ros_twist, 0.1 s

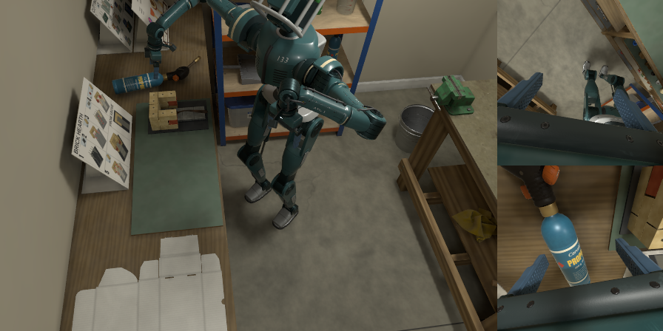R 357 -538 138, 18 -6 -98, 43 90 2, 105. L 353 297 377, 0 0 -100, 0 -100 0, 110. Base. Camera 1103 895 1478, -42 -42 -80, -73 68 2

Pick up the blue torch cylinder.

right_twist: {linear: {x: -0.009, y: -0.108, z: -0.003}, angular: {x: -0.11, y: -0.04, z: 0.06}}
right_gripper: {position: 0.110}
left_twist: {linear: {x: 0.000, y: 0.000, z: 0.000}, angular: {x: 0.00, y: 0.00, z: 0.00}}
left_gripper: {position: 0.110}
cmd_vel: {linear: {x: 0.000, y: 0.000}, angular: {z: 0.00}}
